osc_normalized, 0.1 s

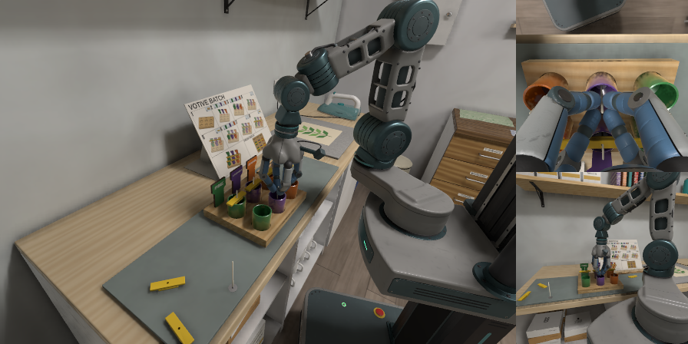R 415 -13 118, 2 2 -100, 90 43 2, 12, tips 0 -15 158, 15 0 159, 0 15 158, -15 0 158. Camera 357 580 520, 17 -84 -52, -97 -23 5

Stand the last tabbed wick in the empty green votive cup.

[0.017, 0.074, 0.062, 0.000, 0.000, 0.000, 0.67, 0.000, 0.007, 0.000, -0.009, 0.000, 0.001, 0.000, -0.010, -0.001, 0.006, 0.000, -0.002]
